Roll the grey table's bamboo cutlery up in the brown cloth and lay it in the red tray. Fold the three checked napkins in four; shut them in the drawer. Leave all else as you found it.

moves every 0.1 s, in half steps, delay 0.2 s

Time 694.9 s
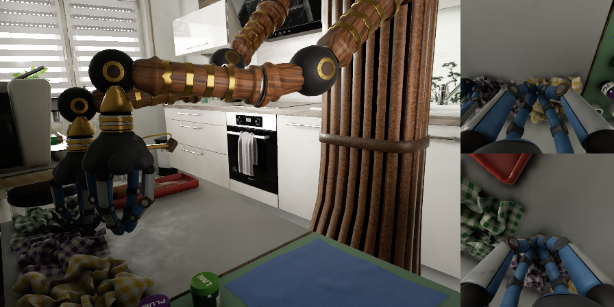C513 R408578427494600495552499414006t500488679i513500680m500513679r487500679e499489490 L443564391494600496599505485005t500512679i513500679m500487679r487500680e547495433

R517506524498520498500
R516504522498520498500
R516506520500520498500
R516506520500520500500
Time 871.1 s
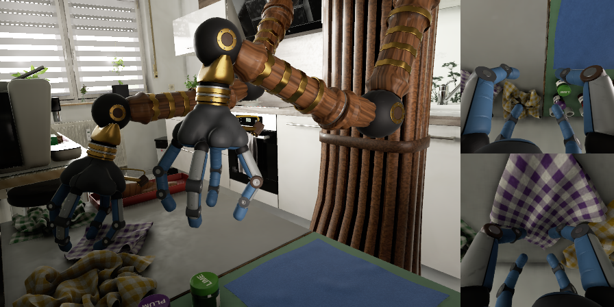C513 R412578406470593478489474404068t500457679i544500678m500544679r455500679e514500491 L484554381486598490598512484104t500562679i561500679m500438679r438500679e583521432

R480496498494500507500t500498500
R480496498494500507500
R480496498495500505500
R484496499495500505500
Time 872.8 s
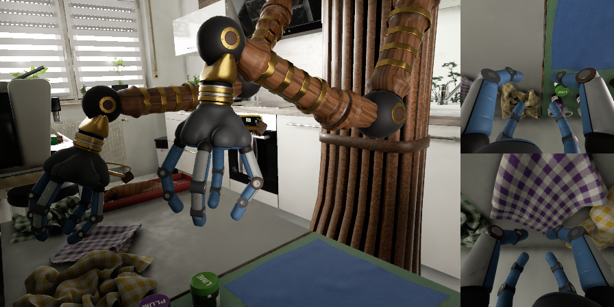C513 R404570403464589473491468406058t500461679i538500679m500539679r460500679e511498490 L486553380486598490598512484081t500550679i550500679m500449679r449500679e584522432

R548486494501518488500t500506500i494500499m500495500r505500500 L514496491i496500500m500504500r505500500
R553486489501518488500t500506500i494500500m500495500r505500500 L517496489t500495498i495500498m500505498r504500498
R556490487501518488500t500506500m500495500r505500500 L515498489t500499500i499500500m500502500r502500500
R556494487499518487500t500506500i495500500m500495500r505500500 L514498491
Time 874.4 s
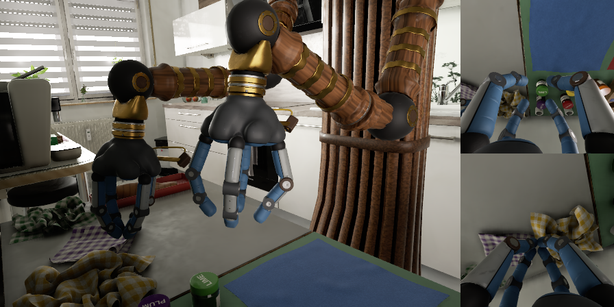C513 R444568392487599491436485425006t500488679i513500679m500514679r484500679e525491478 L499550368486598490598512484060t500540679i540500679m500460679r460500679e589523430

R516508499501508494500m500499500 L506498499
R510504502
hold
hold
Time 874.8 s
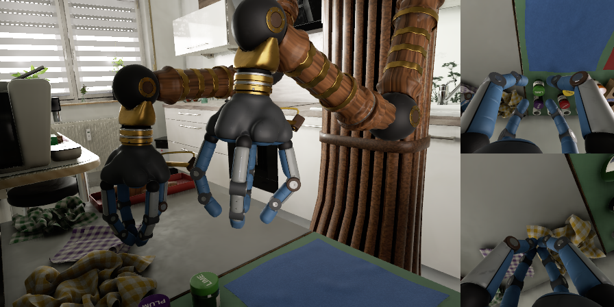C513 R450570391491599494430489430005t500488679i513500680m500513679r486500680e525489477 L501550367486598490598513484060t500540679i540500679m500460679r460500679e590523430

R503500505
hold
R503504505
R503508505
R503510505500500498500
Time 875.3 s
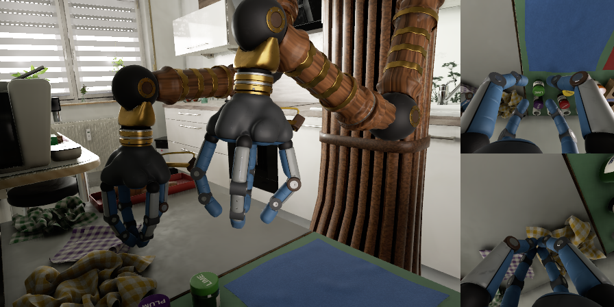C513 R450571390491599494429490430005t500488679i513500680m500512679r487500680e525489476 L501550367486598490598512484060t500540679i540500679m500460679r460500679e590523430

R505514505
R505518507500500498500
R505520507502500498500
R505516505502500498500
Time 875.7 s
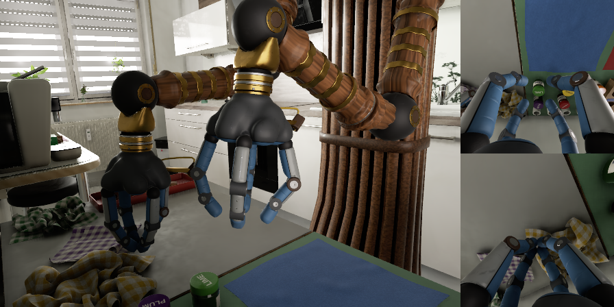C513 R450574390493600494429491430005t500488679i513500680m500512679r487500680e524488476 L501550367486598490598512484060t500540679i540500679m500460679r460500679e590523430

R507514506500500498500
R507510508
R506506509
R506502509500500498500
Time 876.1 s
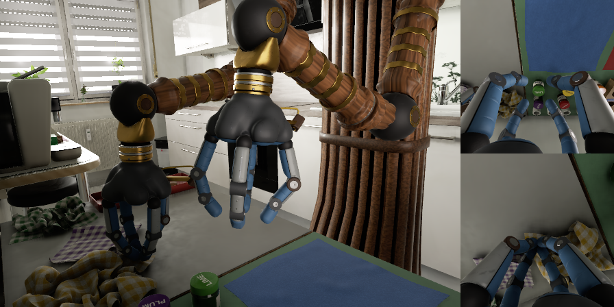C513 R450578390494600496429493430005t500488679i513500680m500512679r487500680e520486476 L501550367486598490598512484060t500540679i540500679m500460679r460500679e590523430

hold
hold
hold
L502500502
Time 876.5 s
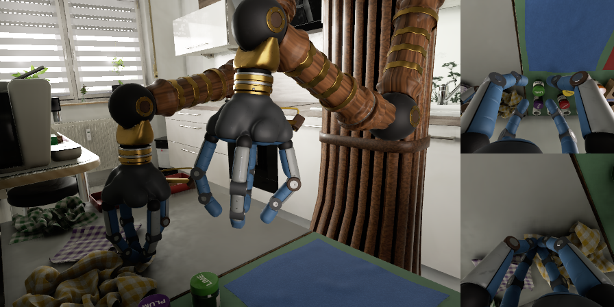C513 R450579390495600496429493430005t500488679i513500680m500512679r487500680e519485476 L501550367486598490598512484060t500540679i540500679m500460679r460500679e590523430

hold
hold
R506496509
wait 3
R505498507
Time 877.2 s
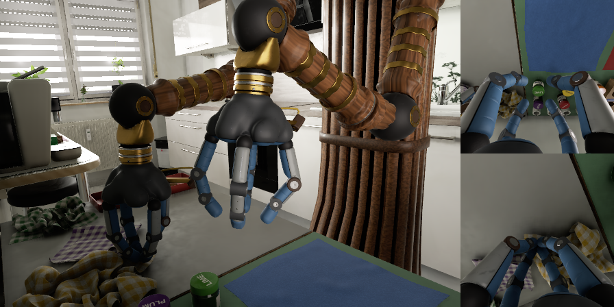C513 R451579390495600496429493430005t500488679i513500680m500512679r487500680e519485476 L501550367486598490598512484060t500540679i540500679m500460679r460500679e590523430

R505502507
R506504509
R506504511
R506504511
R506504511
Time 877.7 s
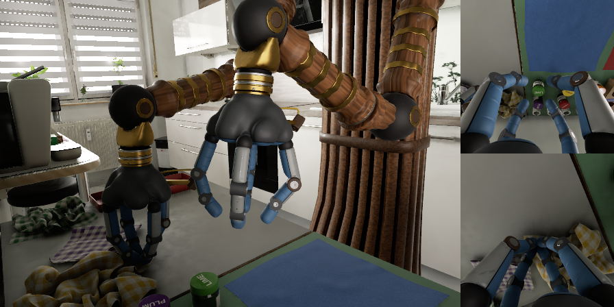C513 R451580390495600496429494430005t500488679i513500680m500512679r487500680e518485476 L501550367486598490598512484060t500540679i540500679m500460679r460500679e590523430

R506504509
R508504512
R506496511i499501499
R506496511r502500499
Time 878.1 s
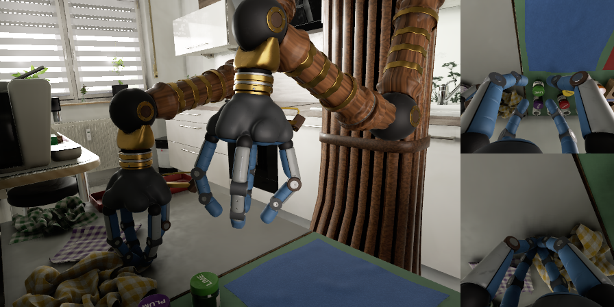C513 R451581389495600496429493430005t500488679i512499679m500512679r487500680e517484476 L501550367486598489598512484060t500540679i540500679m500460679r460500679e590523430

hold
hold
hold
hold
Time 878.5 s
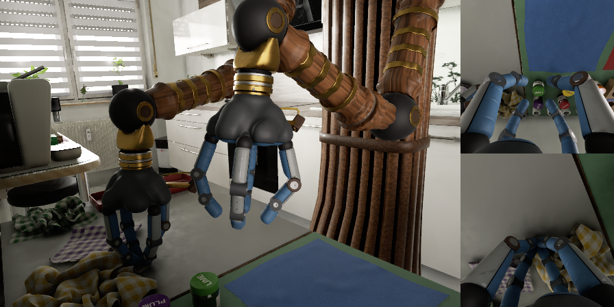C513 R451581390495600496429494430005t500488679i513500679m500513679r487500680e518484476 L501550366486598490598512484060t500540679i540500679m500460679r460500679e590523430

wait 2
R508498512i498500499
R508500512
Ri497500499
R509502514
R515502517
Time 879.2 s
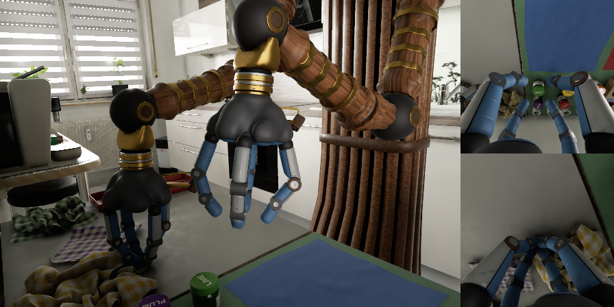C513 R451581390495600496429493430005t500488679i512500679m500513679r487500680e518484476 L501550367486598490598512484060t500540679i540500679m500460679r460500679e590523430

R520502521500498500500r502500499
R526504522500494500500
R527506526500494500500r503500499
R529506527502494498500r502500499
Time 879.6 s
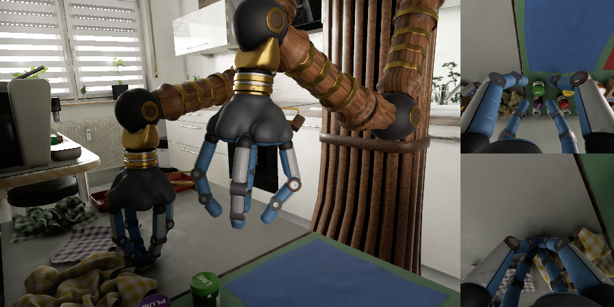C513 R453581392495600496430493429005t500488679i512500679m500513679r487500679e521488477 L501550367486598490598512484060t500540679i540500679m500460679r460500679e590523430

R529508529502494498500
R529508529500494500500r502499499
R529508529500494498500i498499499
R527508528502494498500r502499499
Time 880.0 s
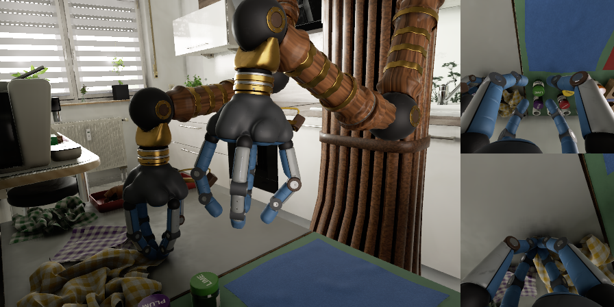C513 R458581396495600496434493425005t500488679i512501679m500513680r487501679e529495480 L501550367486598490598512484060t500540679i540500679m500460679r460500679e590523430

R524508530502492498500
R526508530502490498500
R526508530502490498500
R526510532502490498500
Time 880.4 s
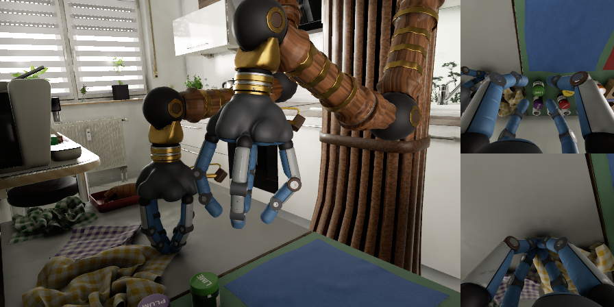C513 R464581402495600496439494421005t500488679i511501679m500513680r488500679e537504486 L501550367486598490598512484060t500540679i540500679m500460679r460500679e590523430

R526508532502488498500i498498499r503499498
R526508532502488498500t500499501r503499499
R526510530502490500500
R526510530502490498500
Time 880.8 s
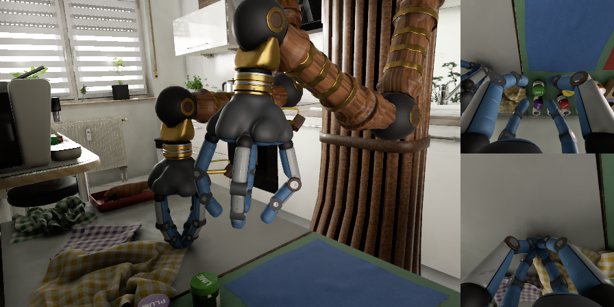C513 R469581407496600496445495416005t500488679i511500679m500513680r488500679e540508491 L501550367486598490598512484060t500540679i540500679m500460679r460500679e590523430

R524510532502488498500m500498499
R524508532502488498500
R524508532502490498500i499498499m500497498
R522508531502490498500
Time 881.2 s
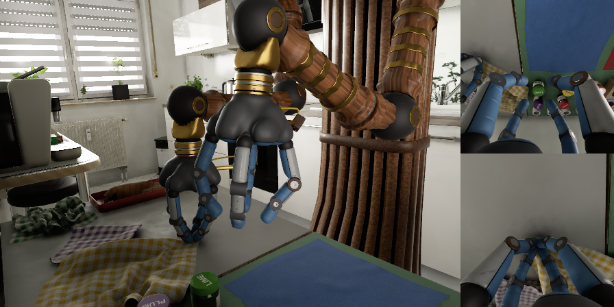C513 R474581412496600496453495412005t500489679i512500679m500513680r488500679e544513496 L501550367486598490598512484060t500540679i540500679m500460679r460500679e590523430

R522508531502490498500m500498499r502498499
R520508531502490498500
R517508534500488498500i498499500m500499500
R515508536500488498500
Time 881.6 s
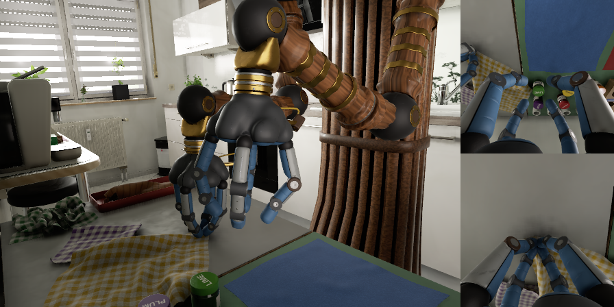C513 R478581418497600497459496409005t500489679i512500679m500513679r489500679e547518502 L501550367486598490598512484060t500540679i540500679m500460679r460500679e590523430

R514508538502490498500
R513510537503490497500t500499500m500498499r502499498
R510508539503488497500
R508508540502488498500
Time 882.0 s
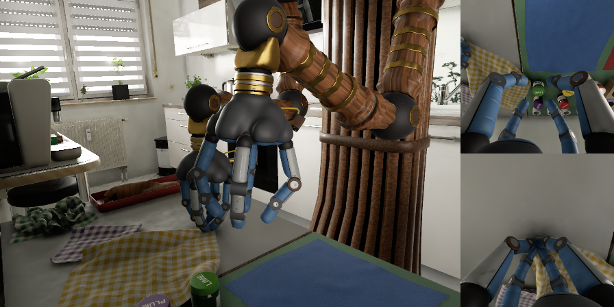C513 R482581425498600497468497405006t500488679i511500679m500513680r488500679e548522511 L501550367486598490598512484060t500540679i540500679m500460679r460500679e590523430

R508508540502490498500t500501500m500498499r501500500
R508508540502490498500
R507506536502490498500m501497499r501501500
R504508531502492498500m501497498
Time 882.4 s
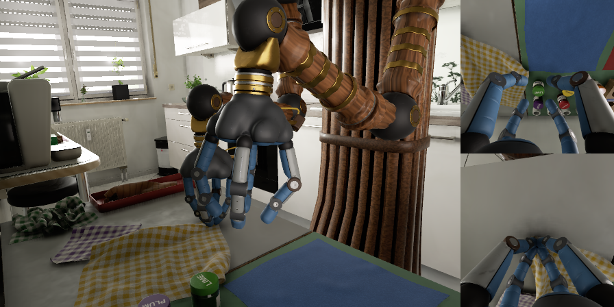C513 R483581433499600498476498403006t500488679i511500679m500513679r488500679e549526518 L501550367486598490598512484060t500540679i540500679m500460679r460500679e590523430

R503508525502494498500
R502508521i499499499 L502500502
R501508513500498500500
Rm500498499
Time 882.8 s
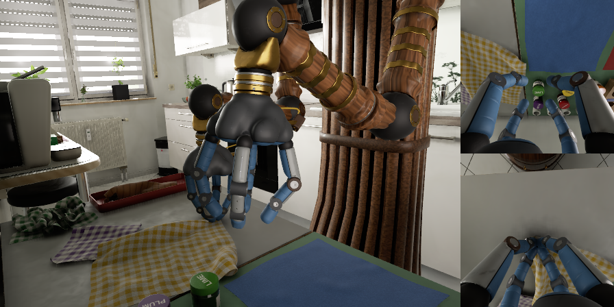C513 R484581437500600499481499402005t500488679i511500679m500513679r488500679e549527521 L501550367486598490598512484060t500540679i540500679m500460679r460500679e590523430

Rr501499500
hold
R503506507
R506506509
R512506513m500497499
R517506516
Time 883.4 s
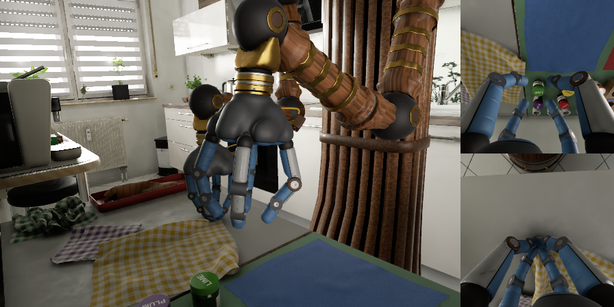C513 R484581438500600499481499402005t500488679i512500679m500513679r488501679e549528522 L501550366486598490598512484060t500540679i540500679m500460679r460500679e590523430

R523506519m500498499r501499499
R526506524502502498500m500498499r501499499
R527506526
R527506526
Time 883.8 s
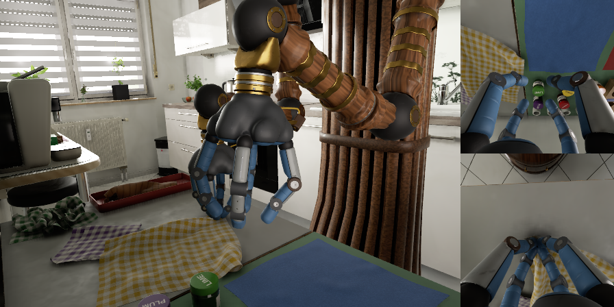C513 R487581440499600499481499402005t500488679i512500679m500513679r488500679e550529526 L501550367486598490598512484060t500540679i540500679m500460679r460500679e590523430

R527506528m500497499
R525506528
R525506528r502499499
R524506530
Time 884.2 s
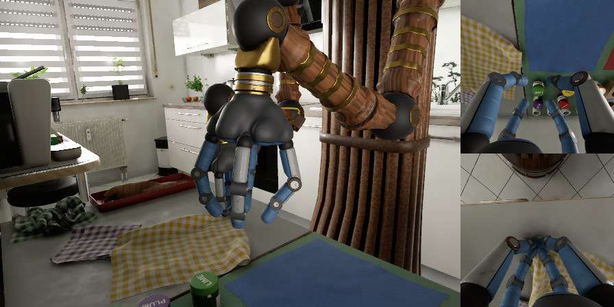C513 R493581445500600500481500402005t500488679i512500679m500512679r488500679e550531533 L501550367486598490598512484060t500540679i540500679m500460679r460500679e590523430

R522506529
R520506533r502500499
R516506538502498498500
R512506539
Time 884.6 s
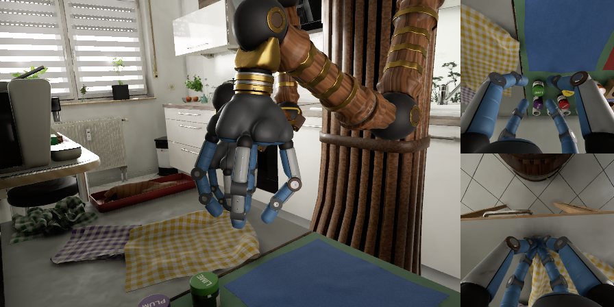C513 R498581450500600500481500402005t500488679i512500679m500512679r488499679e550533541 L501550367486598490598512484060t500540679i540500679m500460679r460500679e590523429

R508506540500498498500r503500499
R502506539500496498500i498500499m501498498
R499506535500496500500
R495506534500496500500
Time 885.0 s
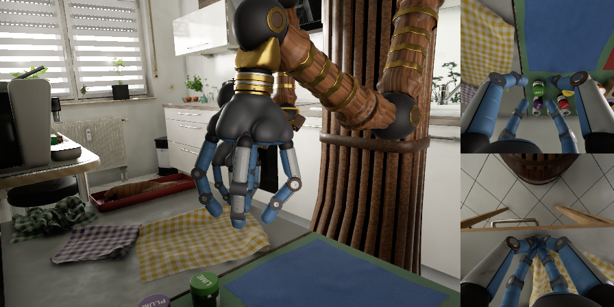C513 R500581458500600500482500402005t500488679i512499679m500512679r488500679e549534550 L501550366486598490598512484060t500540679i540500679m500460679r460500679e590523429

R493506533m500498499
R491506535502496500500m500499500
R486506536502496500500
R482506537500496500500
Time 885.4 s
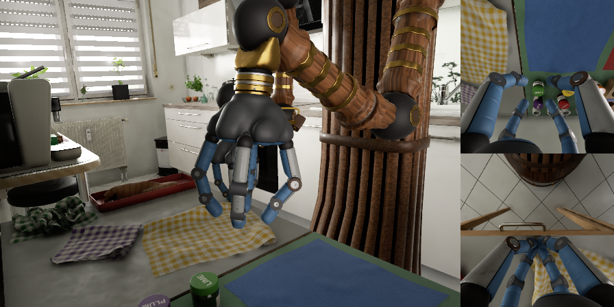C513 R499581464500600500485500401005t500488679i512500679m500513679r488500679e548535556 L501550366486598490598512484060t500540679i540500679m500460679r460500679e590523429

R480506535500496500500
R481506533500496498500
R482506529
R485506523502498500500m499498499
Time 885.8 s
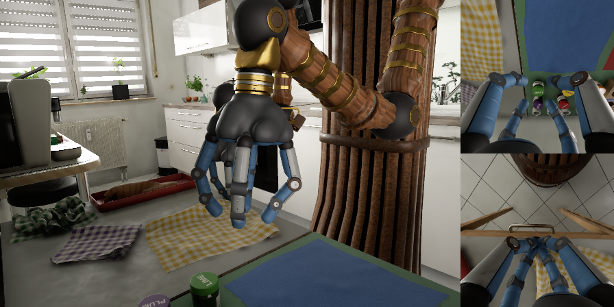C513 R496581471500600500489500401006t500488679i512500679m501513679r488500679e547535561 L501550367486598490598512484060t500540679i540500679m500460679r460500679e590523429

R488506516i497500499
hold
hold
R499506504 L501500504t500499500i499500500m500501500
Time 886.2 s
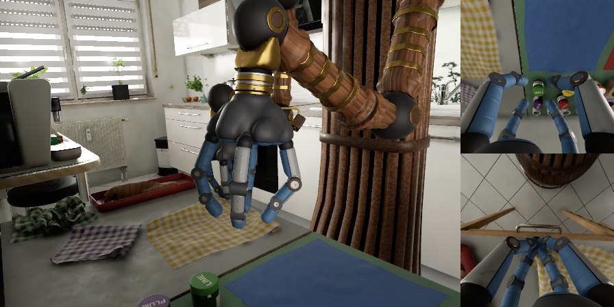C513 R492581475501600501490501400005t500488679i512500679m501512679r489500679e547535563 L501550367486598490598512484060t500540679i540500679m500460679r460500679e590523429

R499504504r501500499 L502502511t500495500i495500500m500505500r505500500
Rm499497499 L502504519500500498500t500495500m500505500
R499500504 L504508528t500495500i495500500m500505500r505500500
R499498504 L505512536502500498500t500495500i495500500m500505500r505500500
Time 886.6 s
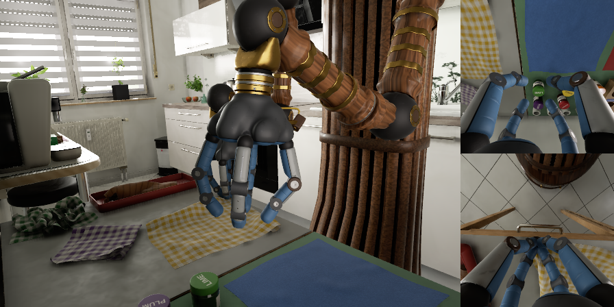C513 R492581475501600501490501400006t500488680i512500679m500513679r488500679e547535563 L501550367486598490598512484057t500538679i538500679m500461679r461500679e590523430

R502494502i499500499m500498499r501500499 L505514544503500497500t500495500i495500500m500505500r505500500
R502492502498502502500m500499500r501500500 L507516546503500497500t500495500i494500500m500506500r505500500
R500494502i500500499 L508518549503500497500t500495500i494500500m500506500r505500500
R500496502i499500500 L506518548503500497500t500495500i494500500m500506500r505500500
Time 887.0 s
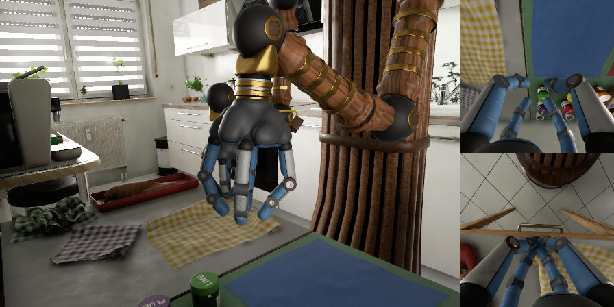C513 R492580476500600501490501400006t500487680i512500679m500512679r487500679e547535563 L502552376488599491598510485043t500531679i531500679m500468679r468500679e593526435

R500494502i499500500 L506518548503500497500t500495500i494500500m500506500r505500500
R500496502m500499499 L506520548503500495500t500495500i494500500m500506500r505500500
R500496502 L506520548503500495500t500494500i494500500m500506500r505500500
R500498500500502500500 L506520548503500497500t500494500i494500500m500506500r505500500
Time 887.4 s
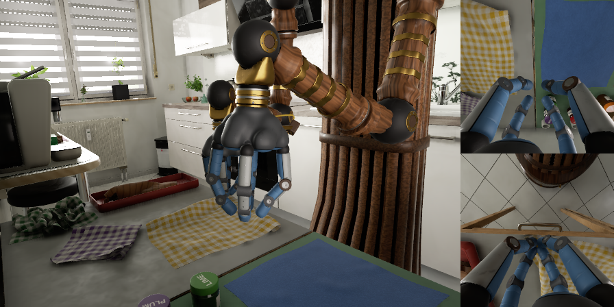C513 R492578475500600500490500401006t500487680i513500679m500513680r487500680e547535563 L503556385490599493599509485031t500525679i525500679m500474679r473500679e595527439

R498498498 L504520548503500497500t500494500i494500500m500506500r506500500
R497498495 L504520550t500494499i493500499m500507499r506500499
R495500493500502500500 L505522552503500497500t500494499i493500499m500507499r506500499
R494500489 L505522552t500496500r506500500
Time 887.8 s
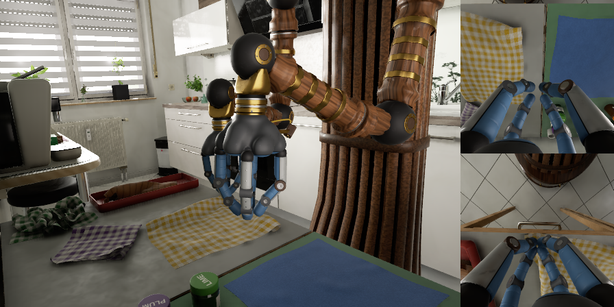C513 R491577474500600500489500401006t500487680i513500679m500513680r487500680e547535560 L505561396494600495599505485015t500517679i517500680m500482680r480500679e598530444

R491498484500502502500 L505522552503500497500
R491498484 L504522550r501500500
R491500484500502500500 L503524546503500497500r503500500
R493502484 L503528542
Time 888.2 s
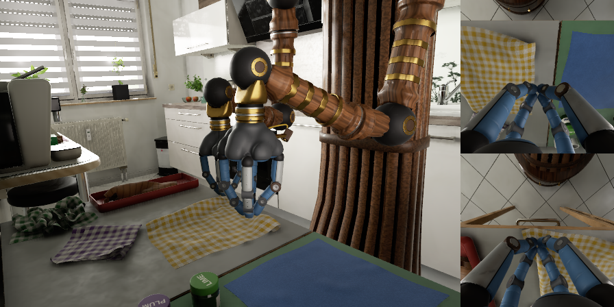C513 R490577472500600500487500401006t500487680i513500679m500513680r487500680e547535557 L506565406496600497599504485006t500512679i513500679m500487679r485500679e600531448

R493502486498502500500 L503530535503500497500
R494504491 L504532531r502500499
R497512495500502502500 L503534523502500498500
R499518496 L503536517500500498500
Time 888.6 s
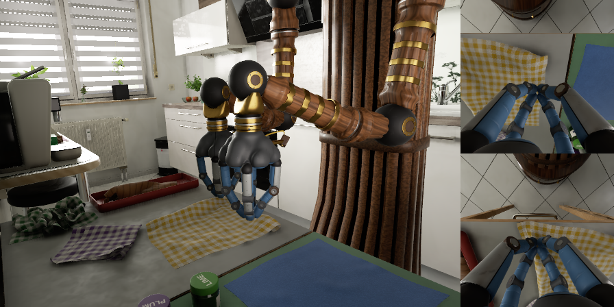C513 R488577467500600500486500401006t500487680i513500679m500513680r487500680e548535551 L506571415498600499599501486006t500512679i513500679m500487679r487500680e602532452

R500518498 L502528511500500498500
R500514500 L500520508
R500508502 L499510504
hold
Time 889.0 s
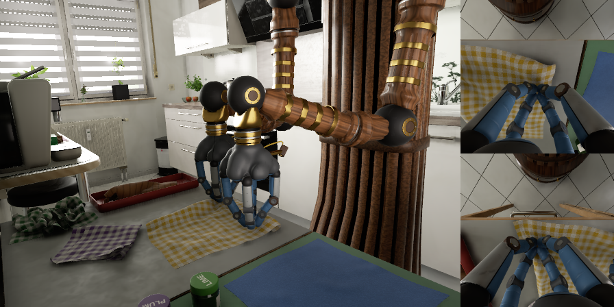C513 R487580466500600500485500401006t500487680i513500679m500513680r487500680e548534550 L507578419500600500599500486006t500512679i513500679m500487679r487500679e604532453

L502500502
hold
R502502502
L500504502
R502504502 L500506502
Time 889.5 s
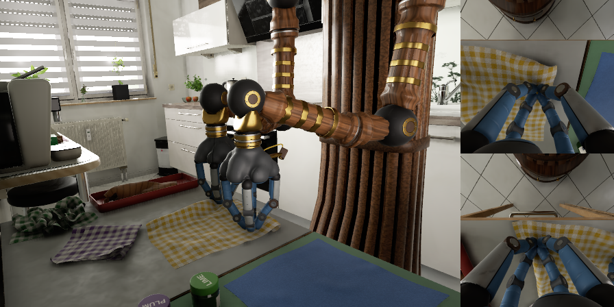C513 R487581466500600500485500401006t500487680i513500679m500513680r487500680e548535550 L507580419500600500599500486006t500512679i513500679m500487679r487500679e604532454

R502506502 L502506502
L502506502
R501506504 L502506502
L500506502
